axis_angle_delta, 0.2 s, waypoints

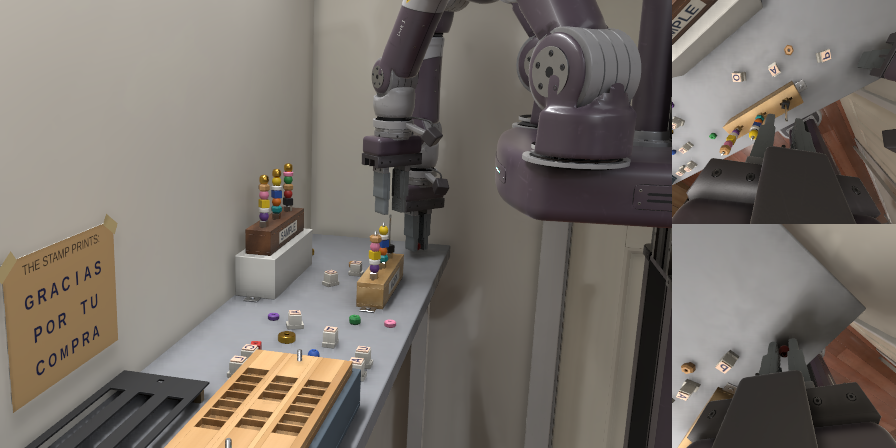R 290 -328 25, -1 0 -100, -73 -68 0, 15. L 327 -147 138, 0 -1 -100, -72 -69 1, 26. Base. Camera 182 1201 424, 17 -96 -23, -98 -18 2

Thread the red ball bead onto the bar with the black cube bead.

right position: 0.5 2.4 8.2; rotation: -0.41 0.03 0.91 0.5; gripper: 0.9
left position: 1.1 7.8 1.5; rotation: 0.00 0.01 -1.00 5.7
base: 0.0 0.0 0.0
